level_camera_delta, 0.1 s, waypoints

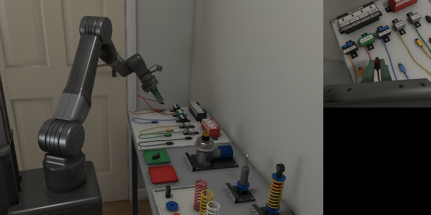R 8 583 1495, 54 84 -9, -17 1 -99, 13. Base. Camera 1503, 1 39 92, 100 -2 0

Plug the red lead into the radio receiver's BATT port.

R518497504502511511487 B500499500
